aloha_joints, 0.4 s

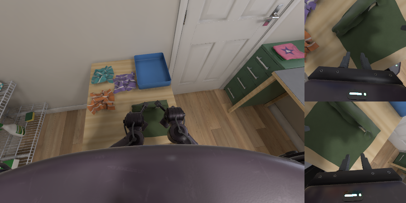R joints -14 13 -36 114 36 -77 -47, 378 -95 838, 31 3 -95, 72 -66 22, 34. L joints 0 19 -59 110 63 -82 -39, 361 69 838, 31 3 -95, -56 -80 -21, 32. Torso joints 816. Base. Camera 118 -2 1509, 49 -2 -87, -4 -100 0
[-0.008, 0.330, -1.026, 1.921, 1.107, -1.423, -0.686, 0.29, -0.251, 0.233, -0.633, 1.993, 0.629, -1.335, -0.822, 0.31, 0.816, 0.000, 0.000, 0.000]

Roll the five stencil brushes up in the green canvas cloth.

[-0.018, 0.297, -0.999, 1.901, 1.204, -1.528, -0.564, 0.29, -0.219, 0.231, -0.666, 1.971, 0.763, -1.461, -0.672, 0.31, 0.816, 0.000, 0.000, 0.000]
